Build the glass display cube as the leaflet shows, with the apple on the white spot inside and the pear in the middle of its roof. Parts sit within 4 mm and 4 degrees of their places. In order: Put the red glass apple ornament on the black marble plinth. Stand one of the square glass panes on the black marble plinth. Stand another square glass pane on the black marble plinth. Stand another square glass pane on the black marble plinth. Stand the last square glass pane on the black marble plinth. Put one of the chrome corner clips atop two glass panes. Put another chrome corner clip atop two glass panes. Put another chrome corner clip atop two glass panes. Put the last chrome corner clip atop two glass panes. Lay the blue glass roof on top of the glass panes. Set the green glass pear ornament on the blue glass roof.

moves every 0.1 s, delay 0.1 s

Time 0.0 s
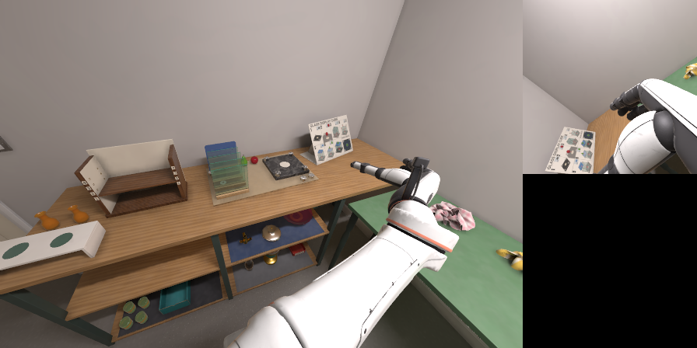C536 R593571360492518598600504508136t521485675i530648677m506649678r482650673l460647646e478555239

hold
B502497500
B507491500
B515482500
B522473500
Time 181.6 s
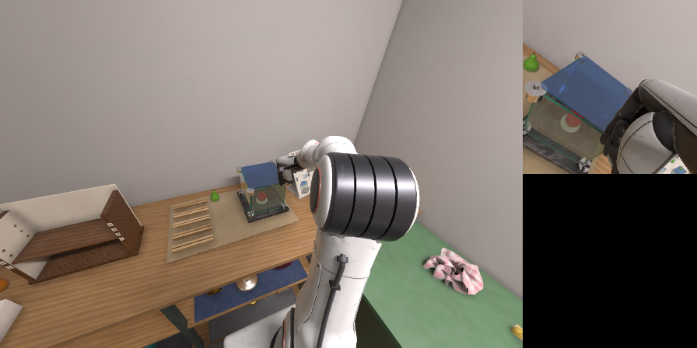C536 R527637420495599509464490593000t529562614i525567677m509562605r486557594l469555585e531536291

hold
Ri500499500
hold
R499499501i500500501
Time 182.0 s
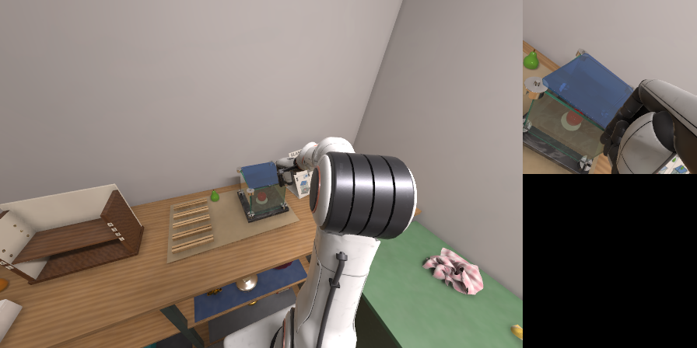C536 R527638420496599509464490593000t529562614i525568677m509562605r486557594l469555585e531537291

R498499503
R498499504
R499499504
R499498503
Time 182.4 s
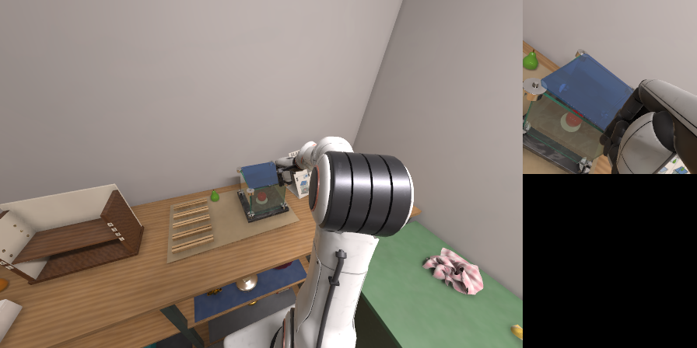C536 R527638421496600509464490593000t529562614i525565676m509562605r486557594l469555585e531537292

R499498502
R499499501
hold
hold
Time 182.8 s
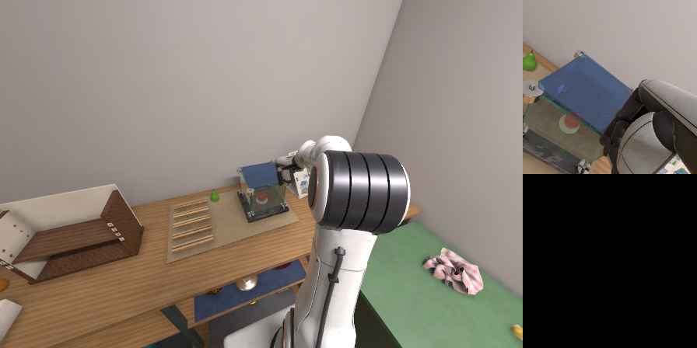C536 R526638423496600509464490593000t529562614i525565676m509562605r486557594l469555585e531537293

hold
Ri499504501
R500499501
R499499501i499505502
hold
R500500499i499506502
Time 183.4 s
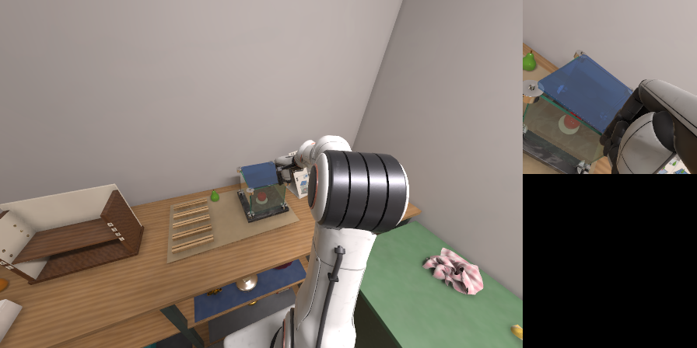C536 R526638423496599509464490593000t529562614i525565676m509562605r486557594l469555585e531537294

Ri499506502
hold
R500500500
Ri499506502
R501499499
R502498495
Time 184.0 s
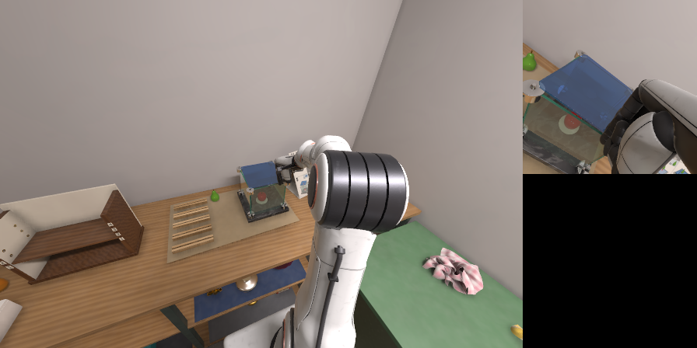C536 R526638423496599509464490593000t529562614i525567677m509562605r486557594l469555585e531537294

R502491496
R501481502i499503501
R499480516500502500500i500498499
R498488532500503500500i501496499
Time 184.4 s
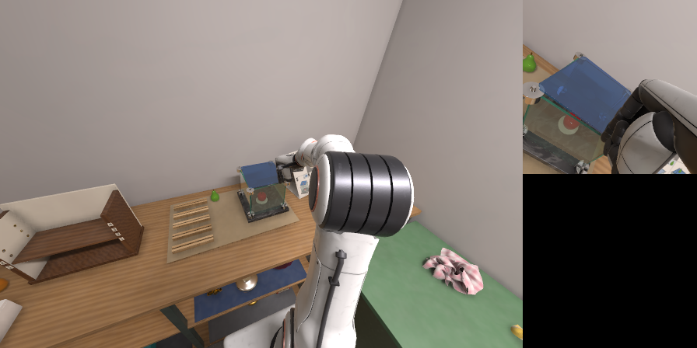C536 R527634423496599510464490593000t530563614i524573678m509562605r486557594l469555585e531537292

R497496545500503500500
R496500550501504500500
R496500550502504500500
R496500551502504500500i500499500
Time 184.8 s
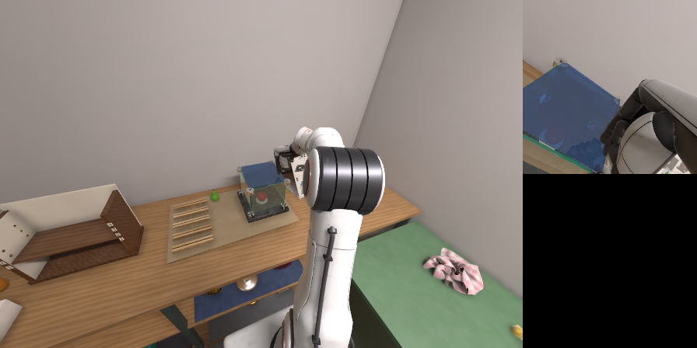C536 R525631440496600509469491595000t530563614i525569677m509562605r486557594l469555585e532542306

R496499551502505500500
R496500551503505500500
R496499550503504500500
R496500551503504500500
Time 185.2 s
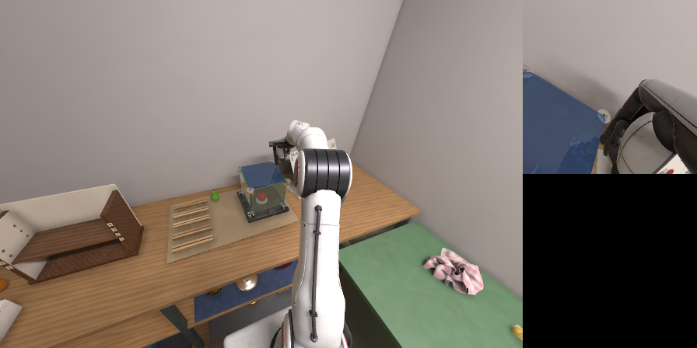C536 R524632462497600509475490596000t530562614i525566676m509562605r486557594l469555585e532553324

R497504546503504500500
R497513538503504500500
R498518525
R498521511
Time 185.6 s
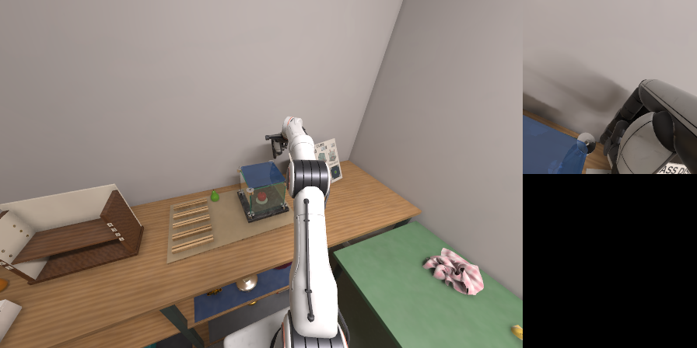C536 R522635482497599510480490597000t530562614i525566676m509562605r486557594l469555585e531570341

R499516502
hold
R500500499
hold
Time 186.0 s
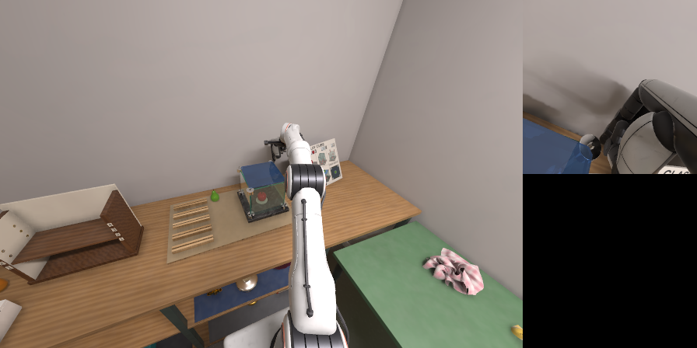C536 R522642485497599511481488597000t530562614i525566676m509562605r486557594l469555585e531574343

hold
R499499497
R498499495
R498498494
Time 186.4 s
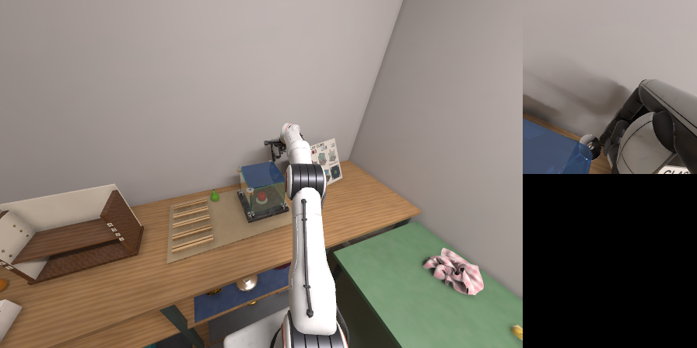C536 R522642485497599512481488597000t530562614i525566676m509562605r486557594l469555585e531573343

R498499495
R498499496
R498499495
R499499495
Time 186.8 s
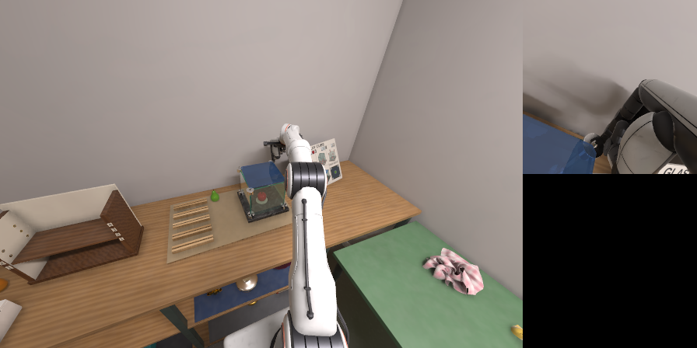C536 R521642484497599512481488597000t530562614i525566676m509562605r486557594l469555585e531571341

R499498496
R499499497
hold
hold
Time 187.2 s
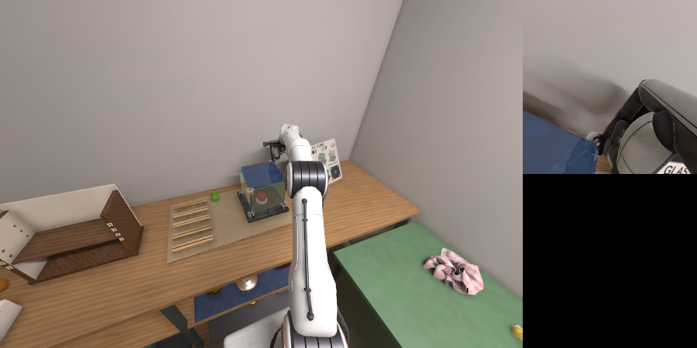C536 R520642482497599512481488597000t530562614i525567676m509562605r486557594l469555585e530570340

Ri499502501
hold
hold
hold
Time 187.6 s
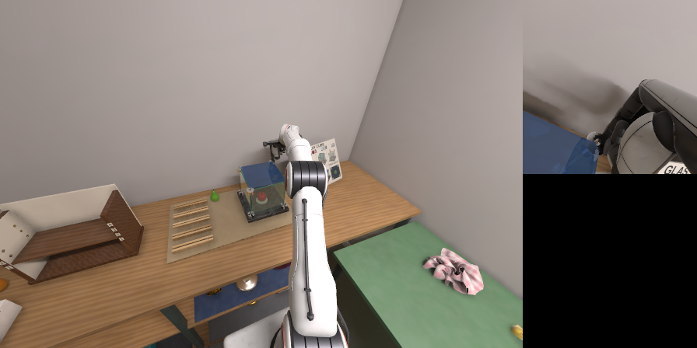C536 R520642482497599512481488597000t530563614i524568677m509562605r486557594l469555585e530570340

R500499498
R499498497i500499500
R499498497
R499498497
R499499497
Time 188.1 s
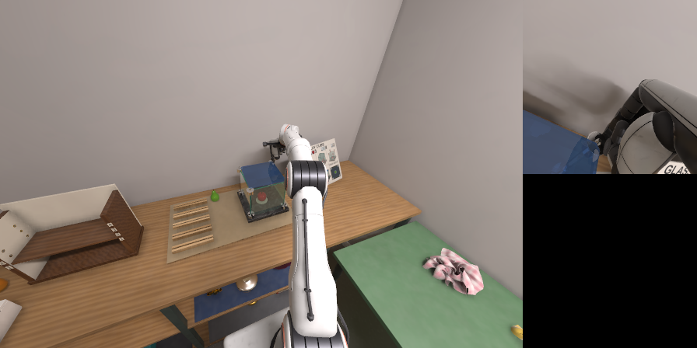C536 R520641482497599512481488597000t530563614i524569677m509562605r486557594l469555585e530569340

R499499497
hold
hold
hold
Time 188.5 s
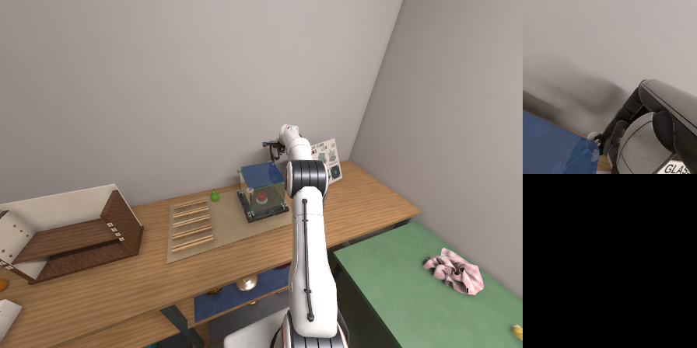C536 R520641481497599512481488597000t530563614i524567677m509562605r486557594l469555585e530568339

Ri500501500
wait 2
R501498501i499503501
R502497503
R503492504
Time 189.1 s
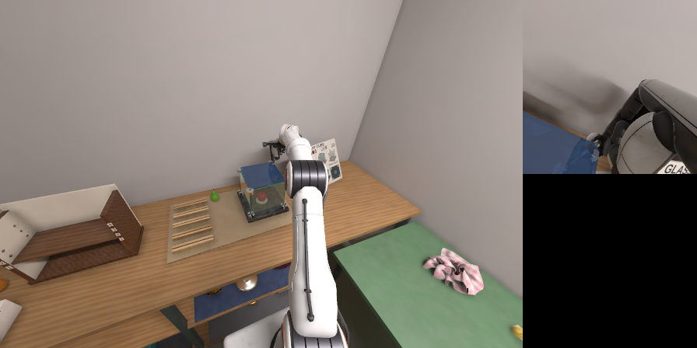C536 R520641482497599512481488597000t529562614i525566676m509562605r486557594l469555585e530569340

R502484503i500501500
R501475501
R499470497
R491471488499500501500
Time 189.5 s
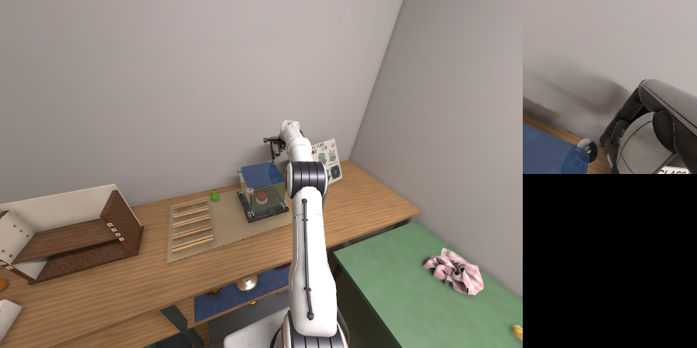C536 R521636483497599512481488597000t529562614i525565676m509562605r486557594l469555585e531570341

R481476478498500503500
R475484471498500504500
R473489468498500505500i499502501
R473491468498500505500
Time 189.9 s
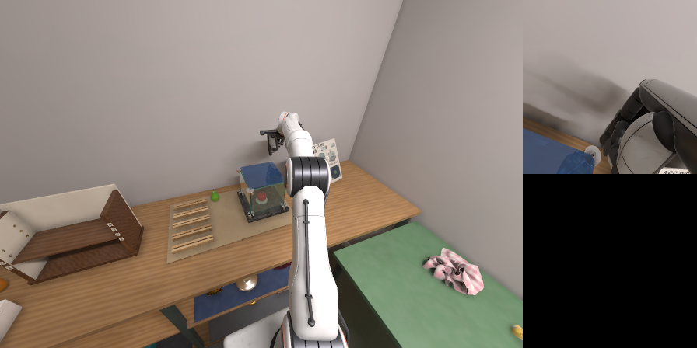C536 R515626477494599511481488598000t529562614i525565676m509562605r486557594l469555585e529562334

R473491468497499505500
R474491469497499505500i500502501
R475492470497500505500
R479493474497500504500
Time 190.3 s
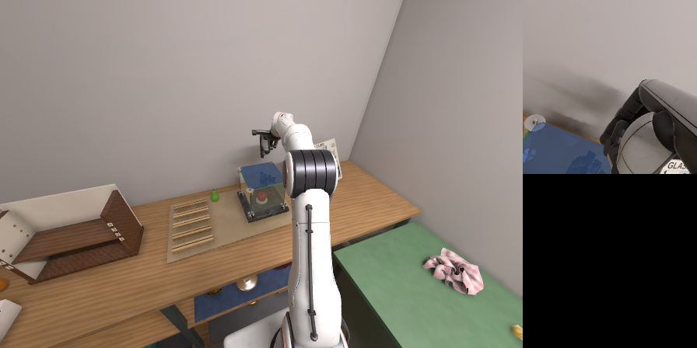C536 R502622462486599508482489598000t529562614i524568677m509562605r486557594l469555585e526551322

R483494479498499503500
R491497489498499502500
hold
hold
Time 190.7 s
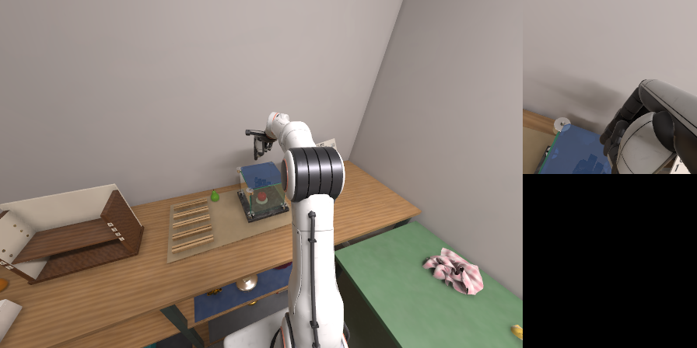C536 R495620454482598506483491598000t529562614i525567677m509562605r486557594l469555585e525547316

hold
hold
Rt500501506i499513504m500500506
Rt498490541i499538507m499504529
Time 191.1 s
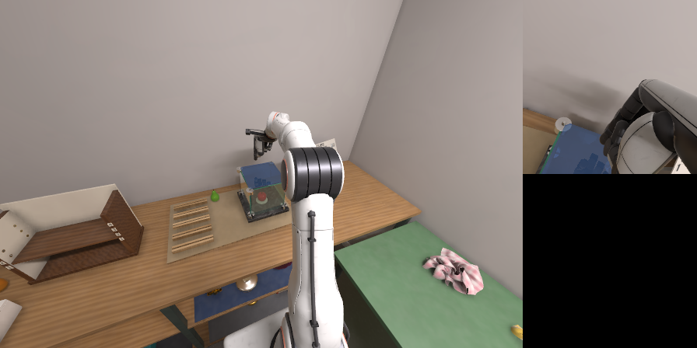C536 R494620454481598505482492598000t529562614i525567677m509562605r486557594l469555585e525547316

Rt494457561i502563504m498533559
Rt493431552i508566498m500567562l501500500
Rt494433522m502580540
Rt498463502i507524494
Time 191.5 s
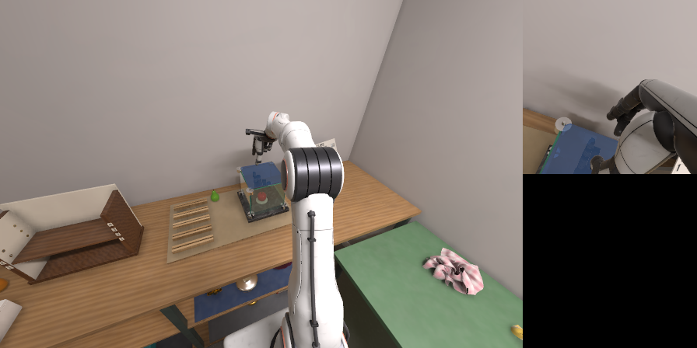C536 R494620454481598505482492598088t523511678i529633681m507608673r486557594l469555585e525547316

Rt499486498m501527501
Rt500494499i502506498
hold
hold
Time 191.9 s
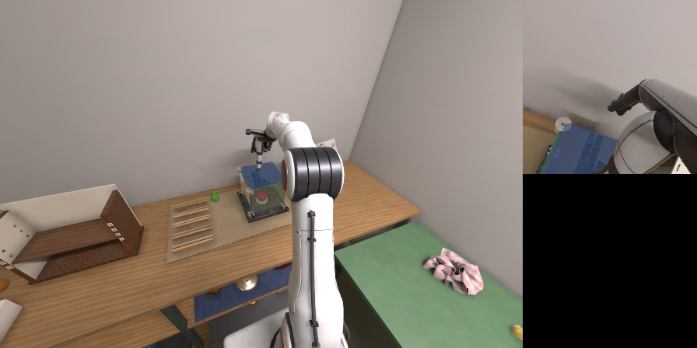C536 R494620454481598505482492598136t521485676i533643679m509649678r486557594l469555585e525547316

R488502498t500504501i500500499m500497500
R475505496500499500500t500509501i500494500m500491500
R463508495500498500500t500514501i500491499m500487500
R457509495499497500500t500513500m500487500
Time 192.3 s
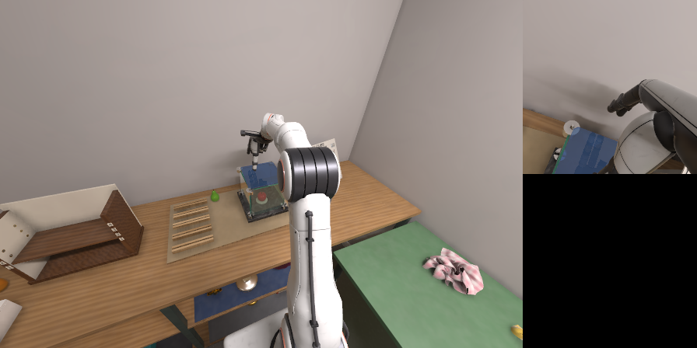C536 R489621453481598504482492598133t522489676i533641679m509646678r486557594l469555585e523548317

R451510494499497500500t500511500i501493499m500487500
R450510494500497501500t500512500i500490500m500488500
R451510494500497501500t500513500i500487500m500488500
R450511494499497501500t500512500i500488500m500488500
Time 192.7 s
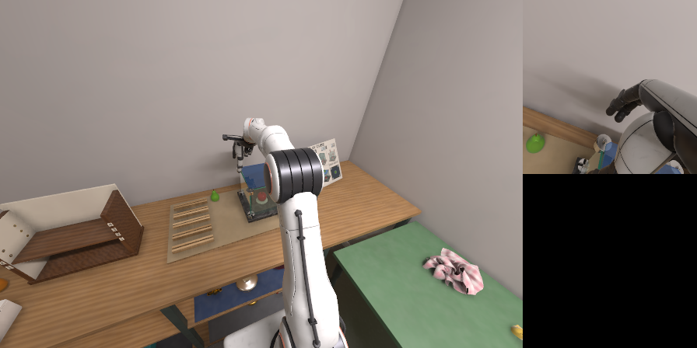C536 R466626451481598502477493597099t522507677i534628678m509627678r486557594l469555585e517550319

R450511495499498501500t500502500i500499500m500499500
R451511494500498501500t500510500i500496500m500495500r500501497l501501498
R451513494500497501500t500502500i500496500r500500499l501500500
R454517495500497501500t500506500m500495500r500500499l501500499
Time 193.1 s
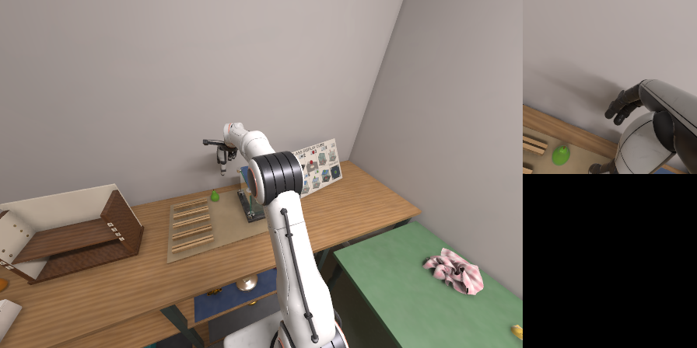C536 R444632448480598500473495596081t522518677i533620678m509619678r486557593l470556584e509554322

R467530497500497501500t500498500i500499500m500499500r500500502l500500501
R479541497500497501500i500499500r500500501
R492549498499497502500
R499550499499497502500
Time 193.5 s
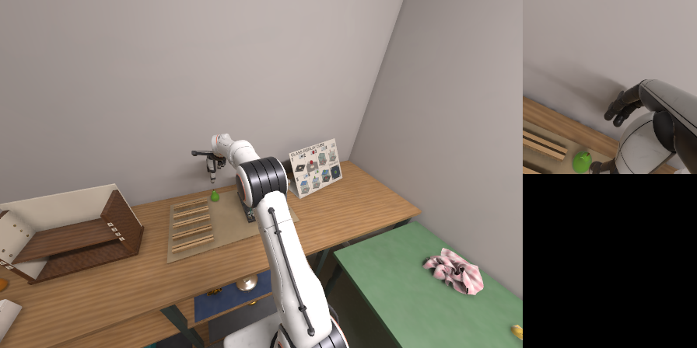C536 R431646447480598497469496595077t522518677i534617678m509617678r486557594l469555585e502560327

R503548500500497501500
R502542500500498501500
R502533500500499501500
R502523500
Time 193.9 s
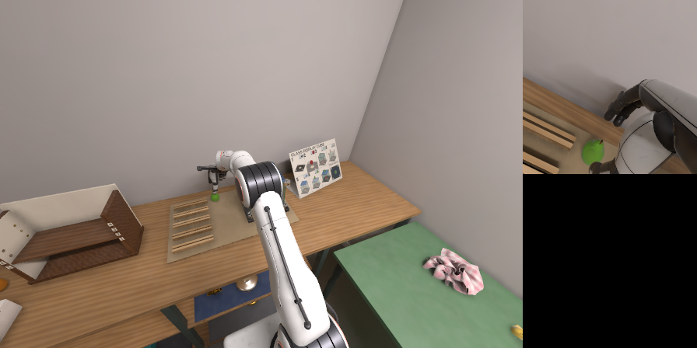C536 R431667447480598495465497594078t522517677i533616678m509617678r486557594l469556585e500567332

R502512499
R502505499
hold
hold
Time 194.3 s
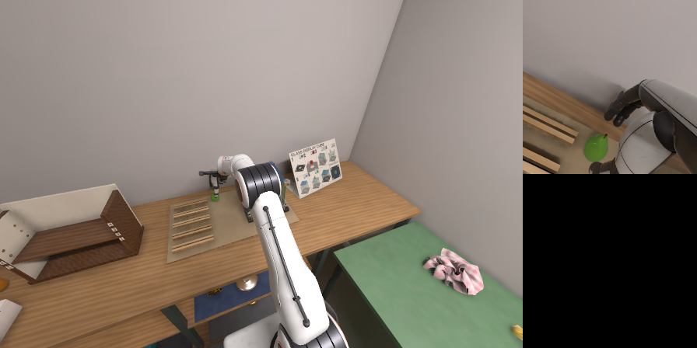C536 R431672447479598496465497594078t522517677i533616678m509617678r486557594l469556585e500569334

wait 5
R499508502
R497518504
R496526504
R497526503
